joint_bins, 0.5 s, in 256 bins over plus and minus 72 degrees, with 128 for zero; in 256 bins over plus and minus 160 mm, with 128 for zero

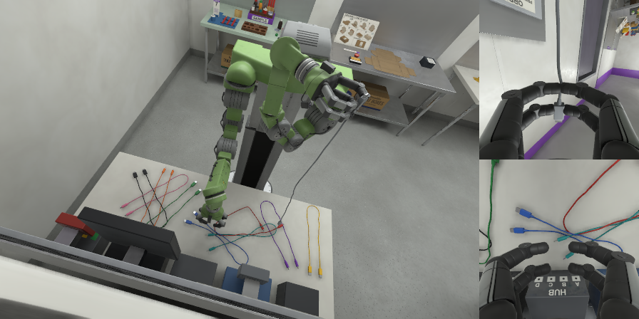R joints -4 -1 74 41 124 143 38, 556 -162 129, 5 0 -100, 0 100 0, 26, tips 18 -21 131, 18 21 131, -18 21 131, -18 -21 131. L joints -51 62 63 50 42 113 58, 453 133 814, 64 76 -3, -76 64 0, 0, tips 19 7 130, 18 -4 129, -18 -13 130, -18 14 130. Torso joints 740. Base. Camera 897 -90 1124, -59 -2 -81, -23 96 14

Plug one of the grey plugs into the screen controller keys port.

128 128 130 126 129 127 129 53 128 128 128 128 128 128 128 128 128 128 128 128 127 95 141 145 118 135 127 0 128 128 128 128 128 128 128 128 128 128 128 128 127 128 128 128
